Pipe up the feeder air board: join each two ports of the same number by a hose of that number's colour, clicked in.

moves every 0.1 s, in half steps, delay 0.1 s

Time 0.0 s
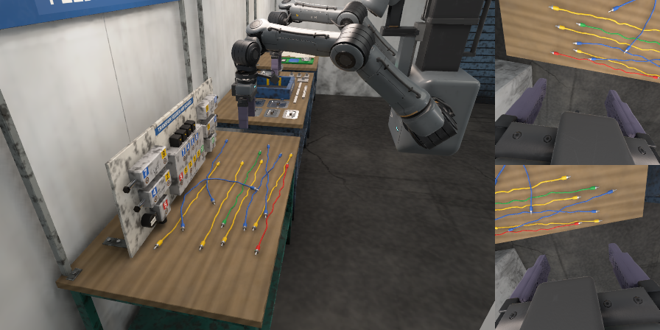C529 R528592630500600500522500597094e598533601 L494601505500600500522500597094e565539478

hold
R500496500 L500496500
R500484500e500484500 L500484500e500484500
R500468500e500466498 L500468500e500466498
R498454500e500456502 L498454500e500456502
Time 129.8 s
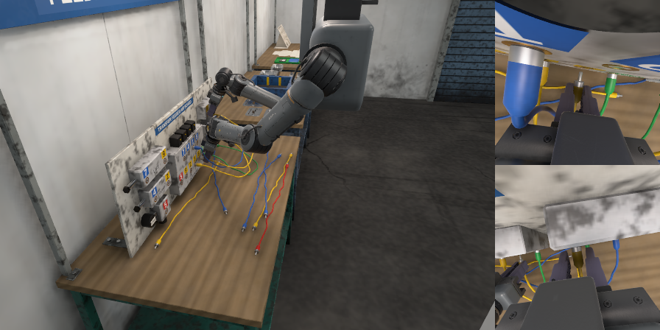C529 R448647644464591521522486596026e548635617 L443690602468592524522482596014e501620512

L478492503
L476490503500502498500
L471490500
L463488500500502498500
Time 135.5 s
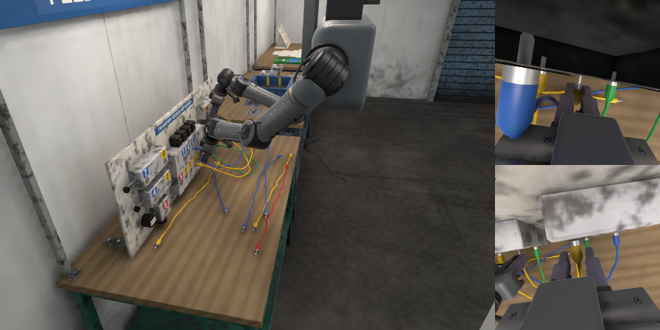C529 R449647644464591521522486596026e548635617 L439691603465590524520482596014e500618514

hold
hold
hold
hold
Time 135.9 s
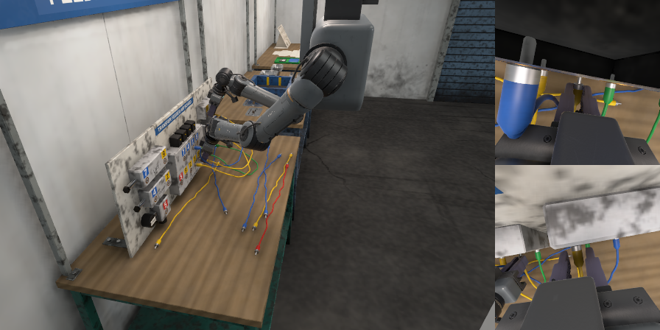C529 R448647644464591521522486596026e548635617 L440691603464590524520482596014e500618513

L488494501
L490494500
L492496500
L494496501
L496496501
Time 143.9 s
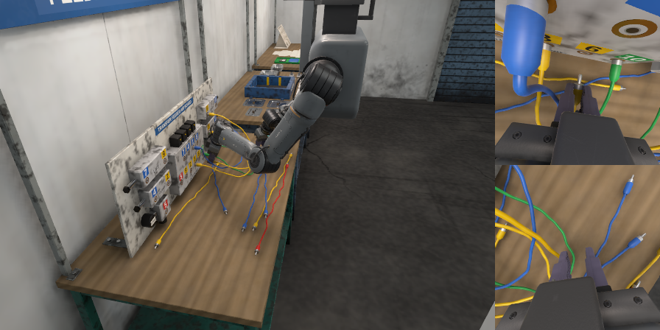C529 R509689636476587543589502546026e582625677 L448692601468591524523483596014e509641510

L498500502494500501500
L498500502486500503500
L497498503479500505500
L496496501473498508500
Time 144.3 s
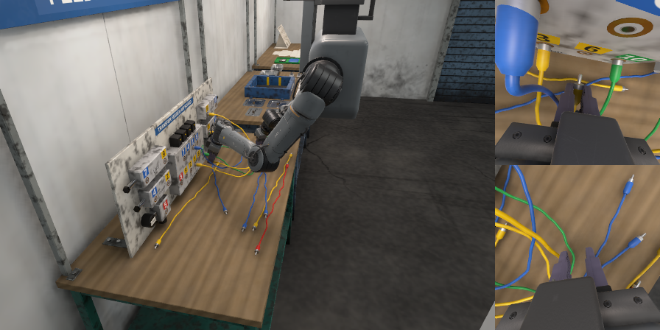C529 R509690635476587543589502546026e582625677 L448692601466593516524492597014e506639514

L494496499469498509500
L494496499469500509500
L490496500473500506500
L486494503480498504500
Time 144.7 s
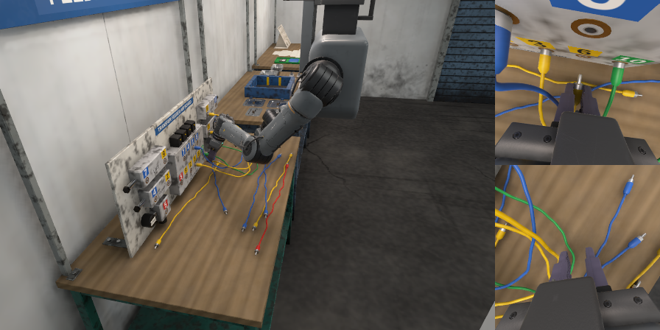C529 R509690636476587543589502545026e582625677 L446691601460591495523515596014e502632522

L486496503
L490498502498500500500
L496500501
R500500500
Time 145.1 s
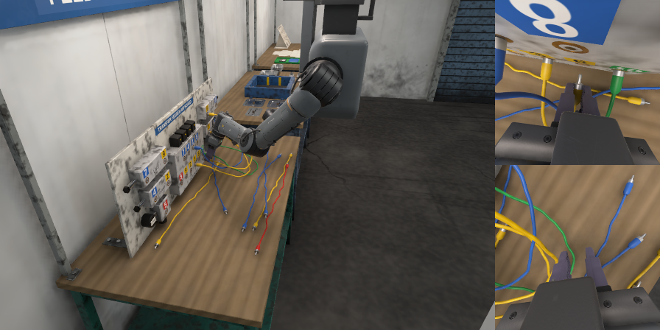C529 R509690635476587543589502546026e582625677 L444690602459591491522519596014e500630525

hold
L500500500
L498500500
L492500502
L486500503
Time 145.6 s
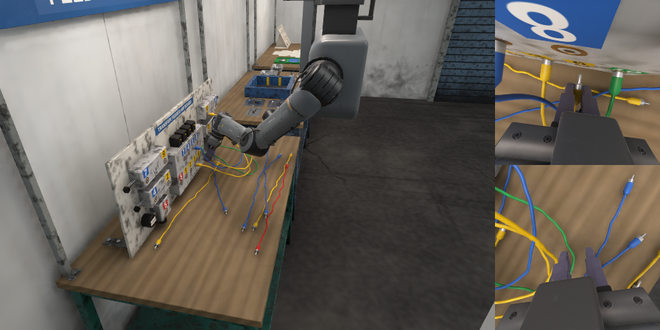C529 R509690636476587543589502545026e582625677 L443690602459591491522519596014e500629525

L484500504
L486500503
L486500503
L486500501
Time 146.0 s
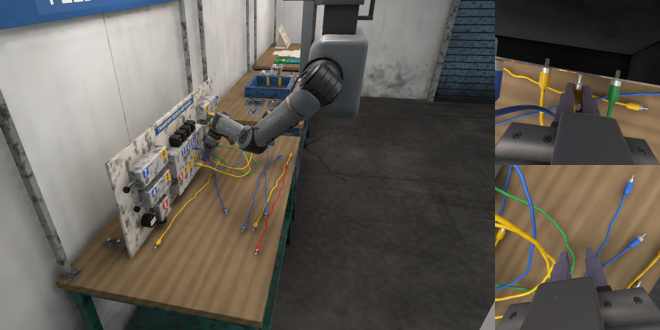C529 R509690636476587543589502546026e582625677 L440690603459591491522519596014e499627527

L482498502500500502500
L476496503
L472494502503500503500
L470492503503498505500
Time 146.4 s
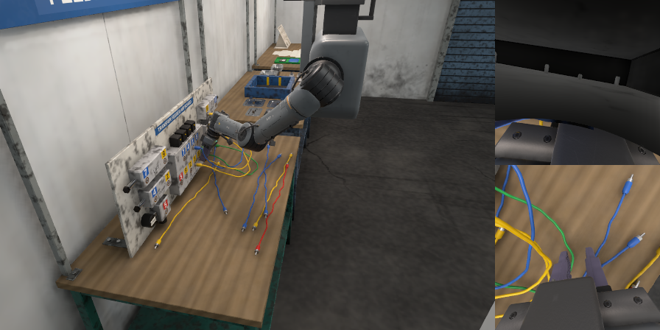C529 R510690635476587543589502545026e582625677 L438690603459591491522519596014e498626528

L464492502
L460490503
L460490503
hold
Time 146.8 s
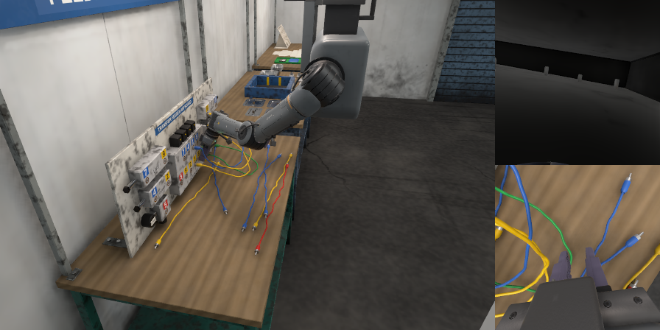C529 R510690635476587543589502545026e582625677 L437690603460591491522519596014e497624530

hold
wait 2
L475494499
L484496500501500506500
L492498500
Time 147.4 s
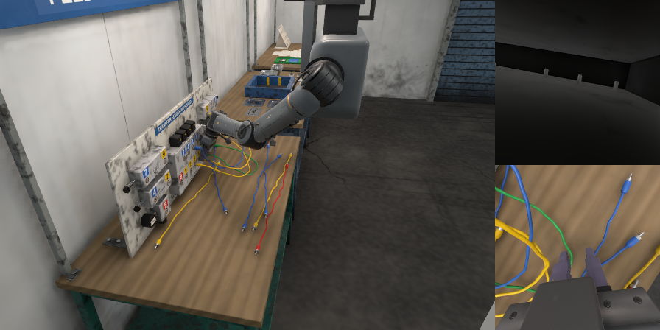C529 R510690635476587543589502546026e582625677 L437690603460591491522519596014e498625529

L500500500501500504500
L504500499500500502500
L506500499500500500512
L504500499
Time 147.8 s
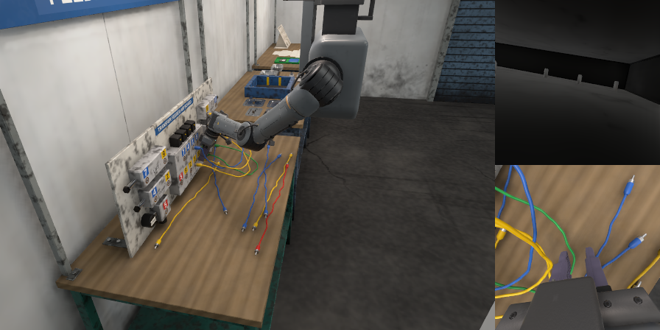C529 R508689636476587543589502546026e582625677 L437690603459591492522519596014e498626528

hold
L502500500
hold
hold
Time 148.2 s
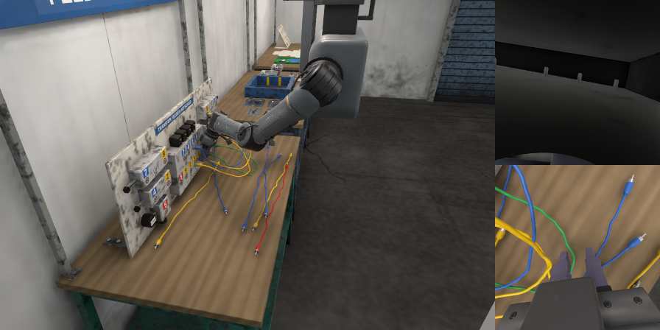C529 R509690636476587543589502546026e582625677 L437690603459591492522519596026e498626529

hold
hold
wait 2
Re518508490
Re531516483
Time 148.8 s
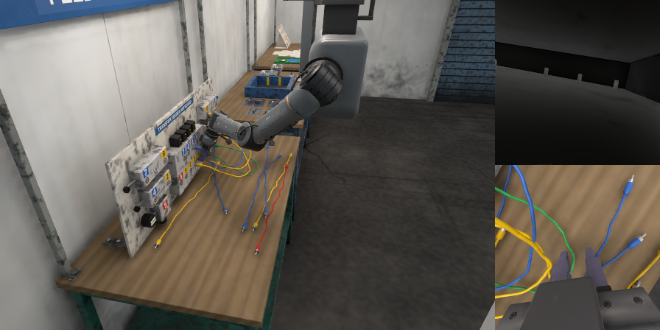C529 R509689636476587543589502546026e584626676 L437690603459591492522519596026e498626529

Re531516481
Re526516480
Re524516478 L500500500
Re521518477
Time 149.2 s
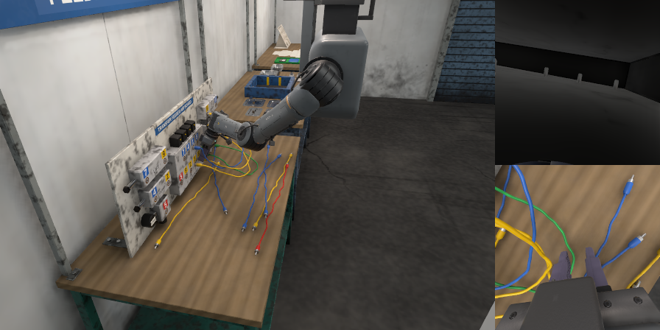C529 R509690636476587543589502546026e590629671 L437690603459591492522519596026e498626529

Re520520473
Re518522471
R498498500e516520472
R494482499498500502500e517518474
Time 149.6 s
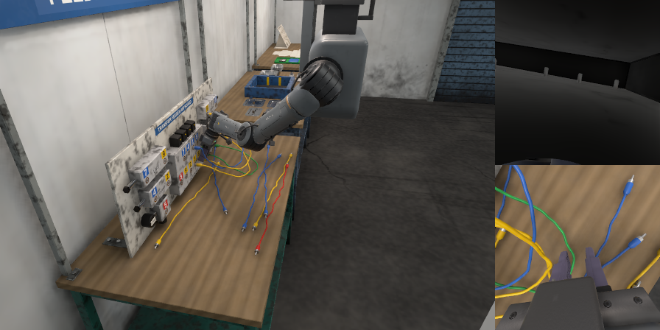C529 R509689636476587543589502546026e594634665 L437690603459591492522519596026e498626529

R488460501497500505500e517512478
R478442503493498514500e523500491
R472434502489496523500e526488504
R472434502486496530500e527478519
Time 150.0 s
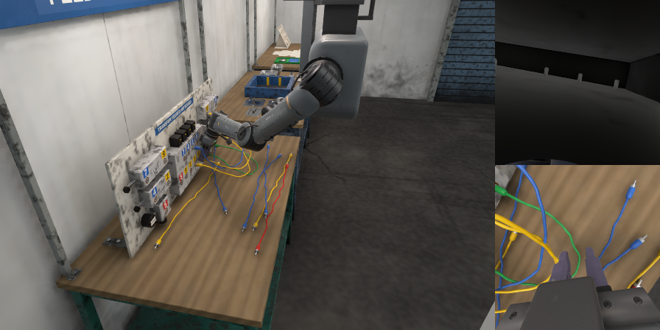C529 R504678636466586537587514546026e599634663 L437690603459591492522519596026e498626529

R471440500485496532500e525468529
R473446498484492530500e525458537
R473446498484488530500e528454535
R470446496482486529500e547492489
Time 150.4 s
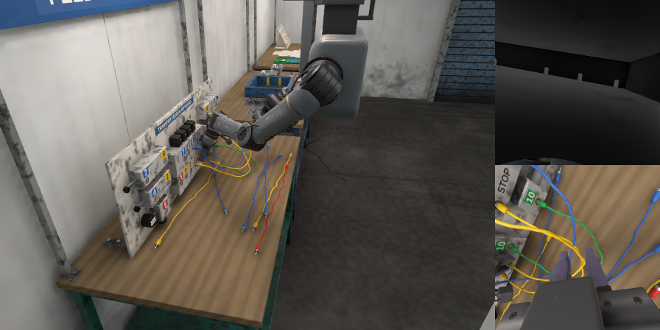C529 R498666636445580525579539548026e605627669 L437690603459591492522519596026e498626529

R470446496483482526500e552530433
R476454495486482520500e525538437
R479460499491482514500e489556427
R480462502492482510500e465572408
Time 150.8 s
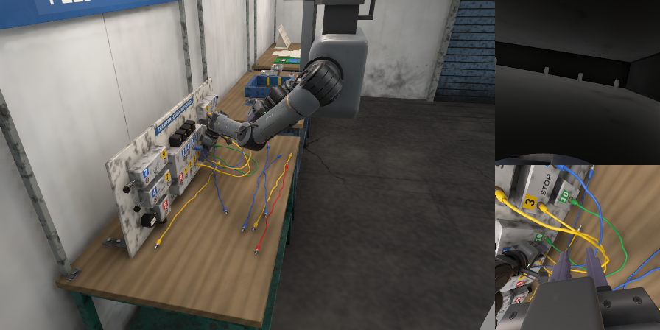C529 R493656635432572510566555552026e610635654 L437690603459591491522519596026e498626528

R476458495491476506500e431536487
R469444497494470501500e409466607
R462442506501468494500e396412667
R464450506509470488500e386384659
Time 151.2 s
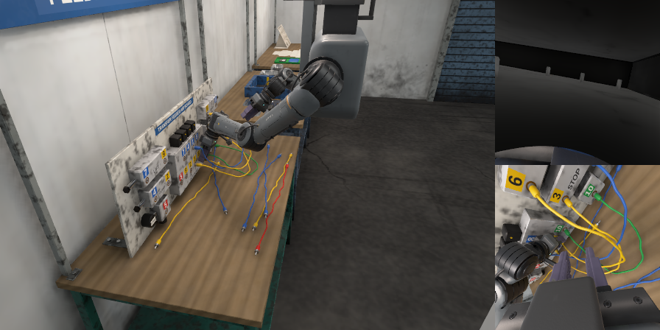C529 R486644635429570491551560562026e593632668 L437690604459591492522519596026e498626529

R468462503513476485500e392386619
R472472504514482482500e399400580
R475478506515484484500e415400558
R477484507515486486500e430406543
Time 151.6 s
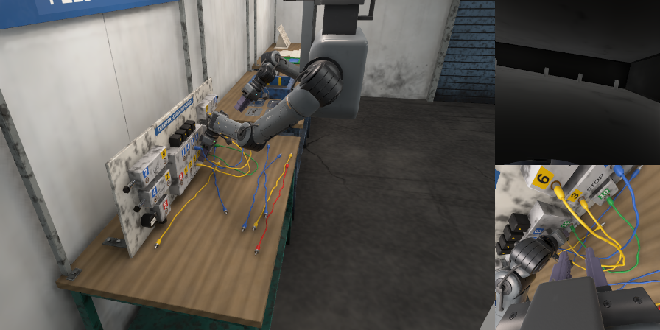C529 R480637635439578488547548574026e571609688 L437690603459591492522519596026e498626529

R477488509515488486500e435414531
R477490505516490488500e439418522
R477490505516488488500e441424511
R477492507518488488500e445422508
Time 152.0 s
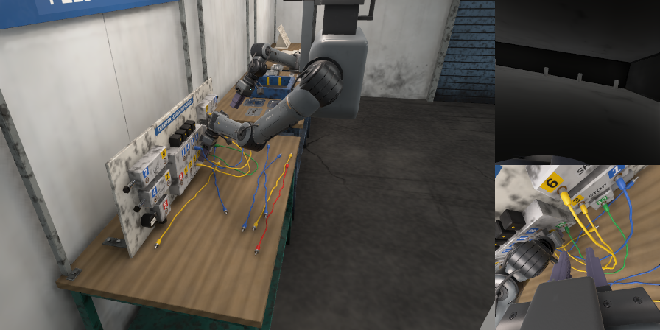C529 R475635637449586494544532584026e558591693 L437690603459591492522519596026e498626529

R475496506518488488500e443426501
R471496507520488487500e436426490
R465498508526484486500e431428483
R459500511527482486500e429428475
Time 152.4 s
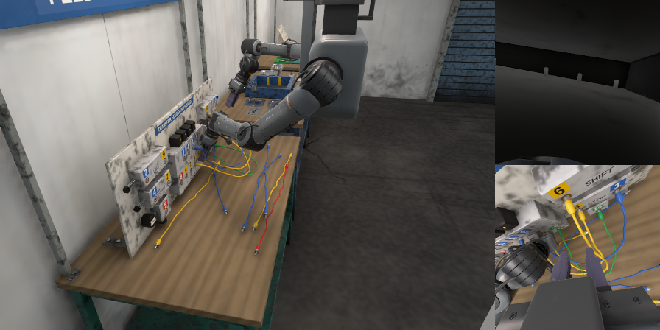C529 R468634638457590503537514592026e544575691 L437690603459591492522519596026e498626529

R458504512527482486500e429436467
R452508513528484488500e432444460
R445512510526484490500e432450454
R449518510521488491500e446464459
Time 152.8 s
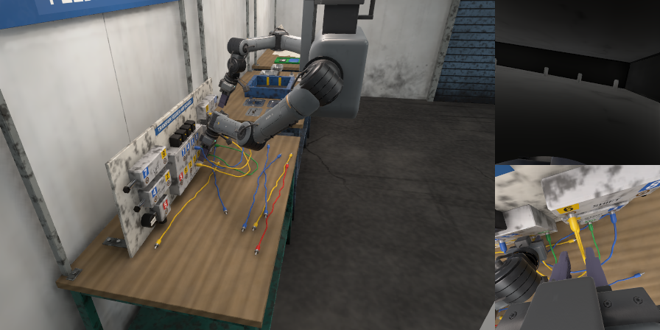C529 R458636641465592517526492596026e529563683 L437690603459591491522519596026e498626529

R463524508511494495500e467476473
R480522504504498499500e487488489
R494510501
hold
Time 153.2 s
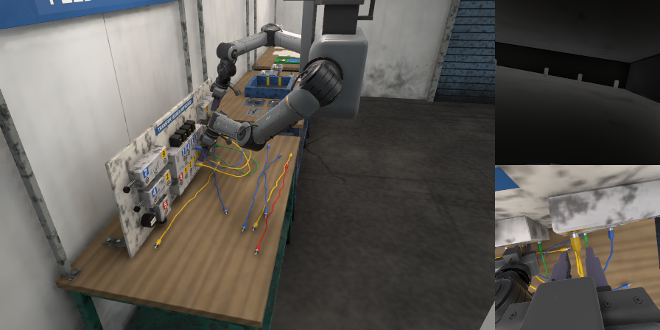C529 R452639642467592521522486596026e524559679 L437690603459591492522519596026e498625529

R502502500
hold
R500500500
hold
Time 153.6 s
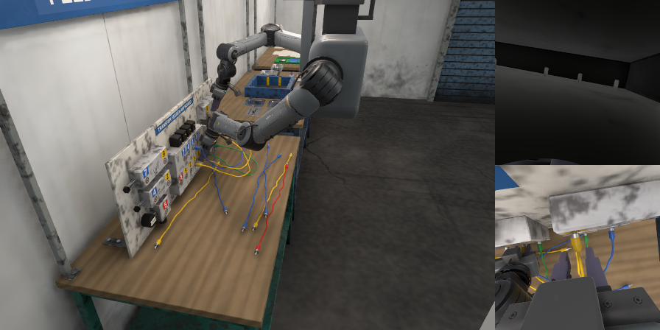C529 R452640642466592521523486596026e524560679 L437690603459591492522519596026e498626529

R498504500 L502500500
R494510501e497494497 L506502499
R493514504e494488493 L506502499
R491516504e492492492 L504502499500500498500
R489518505
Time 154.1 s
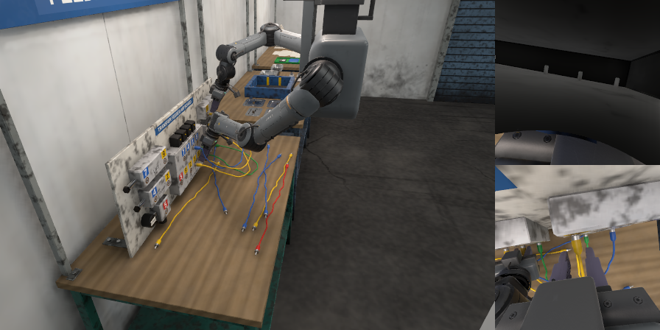C529 R451642643466592521523486596026e523558678 L438690603459591492522519596026e498627528

R491520504
R491520504
R491516504
R493512504
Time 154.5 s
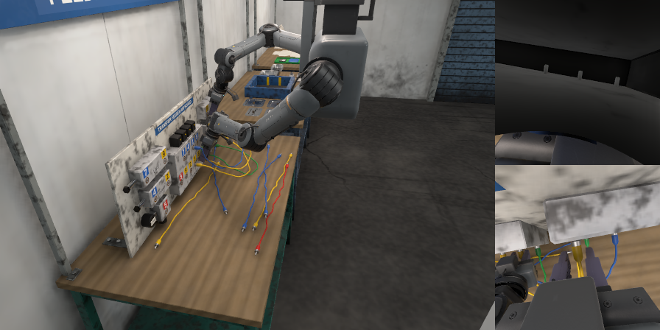C529 R449647644467592521522486596026e522560677 L438691603460591491522519596026e498627528

R497510503
hold
hold
R498498500500500500474 L500500500500500500474
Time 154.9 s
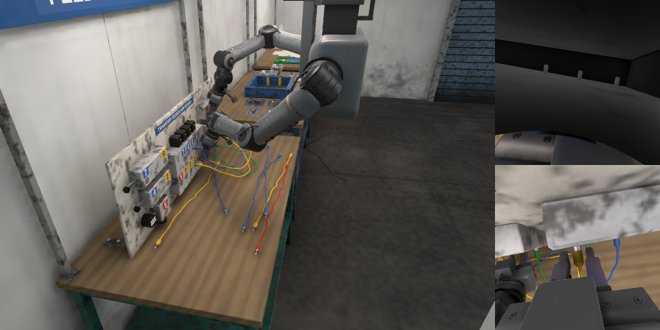C529 R448648644466592521523486596026e522561677 L438691603460591491522519596026e498627528

hold
R500500500
hold
hold
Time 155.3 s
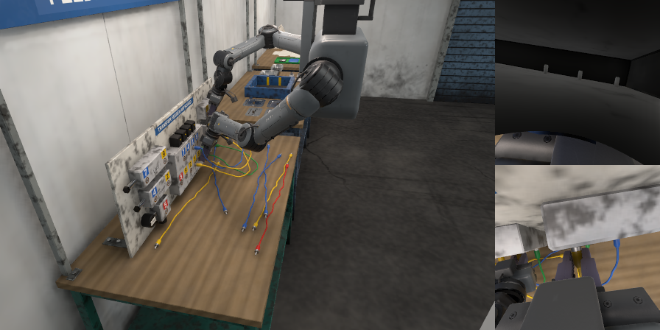C529 R448648644466592521523486596014e522561677 L438691603460591491522519596014e498627528

hold
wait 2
R492496500500500502500 L492496502500500502500
R482492502501500504500 L482494502
R474488502501498506500 L474490502501500504500
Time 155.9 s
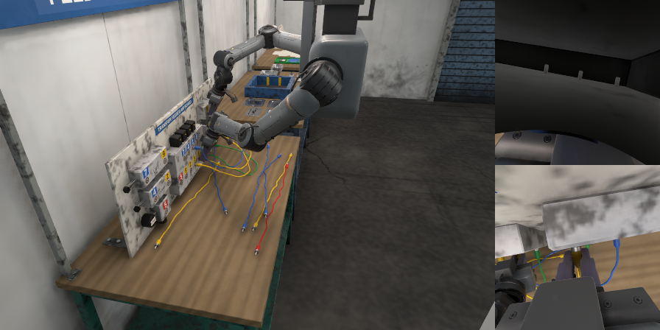C529 R448648644466592521523486596014e522561677 L438691603460591491522519596014e498626529

R468484503500498508500 L468488503501500506500
R462482503500500510500 L460486503504498507500
R456478504 L454484504
L453482502
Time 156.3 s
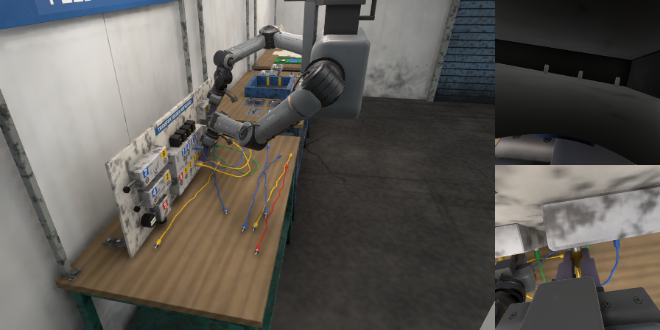C529 R448648644467592521523486596014e521561676 L438691603460591491522519596014e498625530

hold
hold
L453484502
hold
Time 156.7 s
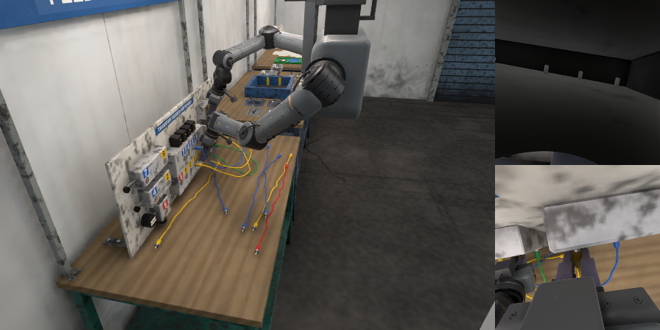C529 R447648644467592521522486596014e521561676 L438690603461592491522519596014e497625530

hold
R469484501 L466488502
R480490501499500506500 L478492501501500506500
R490496500500500502500 L490496500
R498500500500500500500 L500500500498500502500
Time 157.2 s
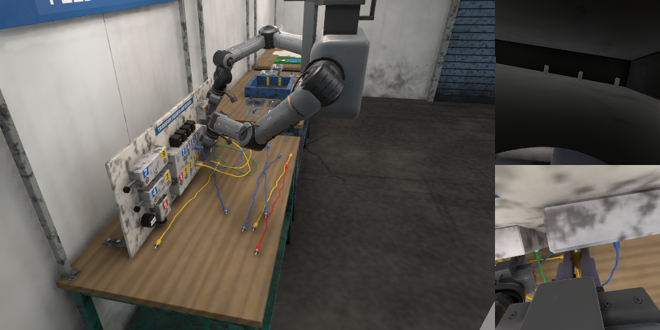C529 R447648644467592521523486596014e521561676 L438690603460591492522518596014e498626528

R502502500 L504500499
R503502497498500500512 L506500499500500500512
L504500499500500500500
R502502498
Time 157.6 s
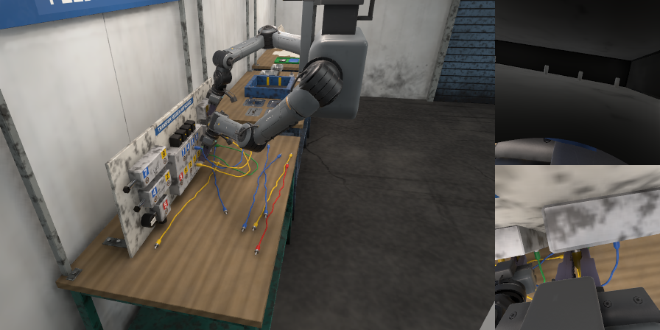C529 R447648644466592521523486596014e521562677 L438690603460591492522519596014e499627528

hold
L504500499
L500500500
hold
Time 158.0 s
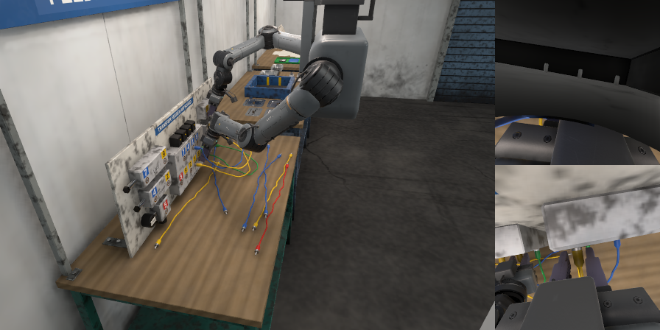C529 R448648644467592521523486596026e522562677 L439691603460591491522519596026e499627528

hold
hold
R512488497500498502500e507484505 L516484496
R523474495501498506500e517480513 L535464490502500498500
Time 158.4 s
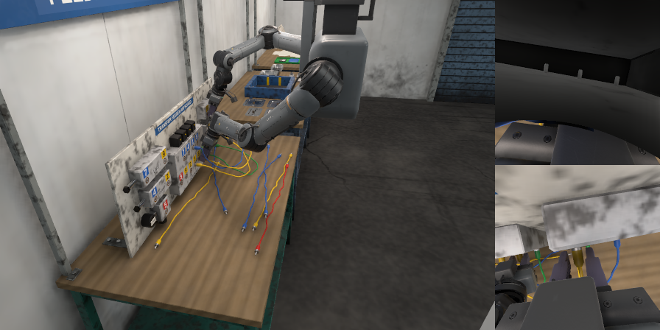C529 R449646644465591521522486597026e522560677 L441688603460591492522519596026e499628527

R539468489504498516500 L551446482503500495500
R550472485505498523500 L556436475505498493500
R551484482509496531500 L552434468508498490500
R545496484509496533500 L543444466508498490500
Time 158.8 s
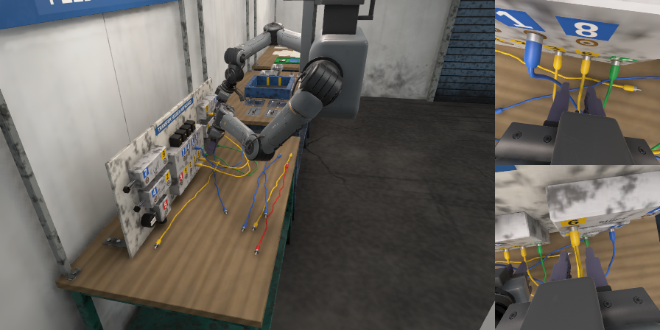C529 R458641641451584524523486596026e530559683 L451676598464593496523513597026e508637521

R528500488504496520500 L523468474503498493500
L506490492
Le499502494
R498500500500500500500 L500500500500500500500
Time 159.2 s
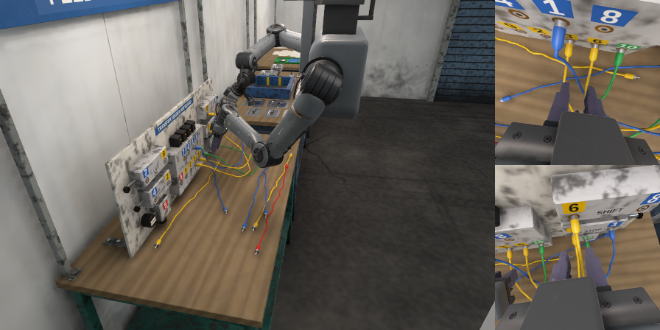C529 R462641640443578525522486596026e532561685 L454672595467594497522511597026e512640520

R509504496502500510500 L509490488503498497507e509508488
R524506490505496523500 L520472471506498492500e529518485
R539510483508496533500 L528462453508492490500
R545514482508498535500 L528464440510482490500
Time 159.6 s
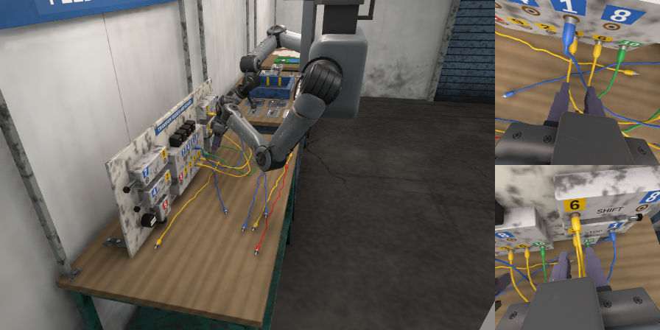C529 R468643637429565527523486596026e533564686 L459665587473596500518505598029e518643517

R534512476505498532500e505572503 L518472445510480491500
R520508479502498520500e528602508 L510484461507482494500
R517506494503502512500e543614509 L508492474503484497500
R515502505504504509500e543590507 L505494478504486499500
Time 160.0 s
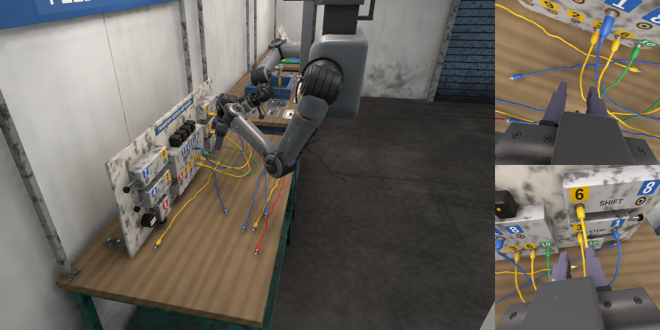C529 R473644634421554528525487596026e538584687 L461662579476597502505499600033e524647514

R515504501504504509500e533560503 L505496476504486499500
R515506495503504512500e526546498 L504496472504482499500
R523508491501508514500e529544500 L505494460506474499500
R530512489501512514500e528544496 L507496449506466499500
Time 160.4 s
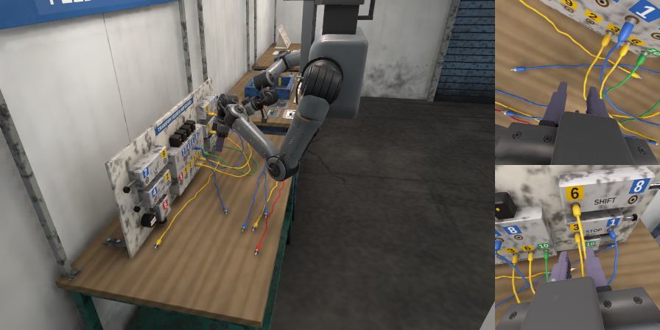C529 R477646633418547533531488594026e545595687 L462661571477597503488494599033e527649510

R534514488502516510500e523542493 L506498445506464499500
R534514486499516506500e518542490 L504502444506464501500
R534516486498516502500e518540488 L504506446505462503500
R534518486496518499500 L506510445500462502500
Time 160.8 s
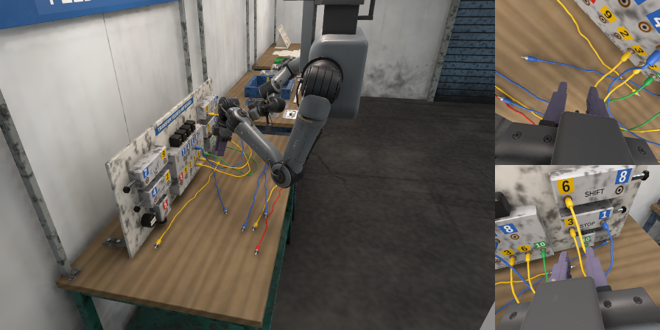C529 R484649631421544542542489590026e550605685 L463661561476597500464490593033e530651501

R534520486493518495500 L504514444500462502500
R536520488492518492500 L504518446498462502500
R538522487489518488500 L506522445497464503500
R536522486487518487500 L507526449496464501500
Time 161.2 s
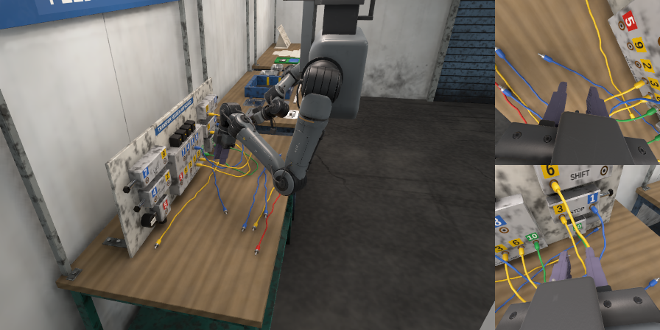C529 R492654628430551550554492584026e556613683 L464665549475596492439490579033e530651490

R536522486484518485500 L508532453496462501500
R536524486484518483500e539538483 L507538457494462499500
R536526486482518484500 L506544462494464499500
R535528484480518484500 L507546468494464499500
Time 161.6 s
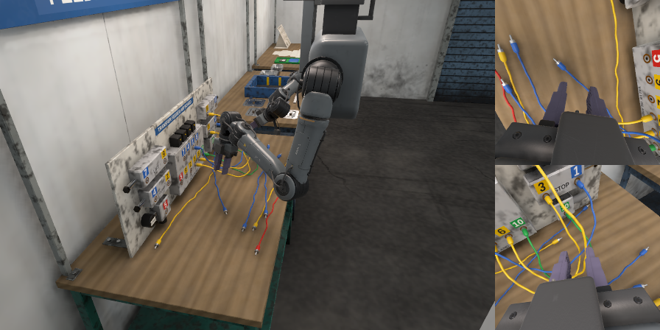C529 R501660624447567551566495575026e564620679 L466675538479596481417493556033e530650481

R534528486480518484500 L506548474495462497500
R534530486480518484500 L506552480495462497500
R532534487480518486500 L506556482495464497500
R528542488481516488500 L507562484497464497500
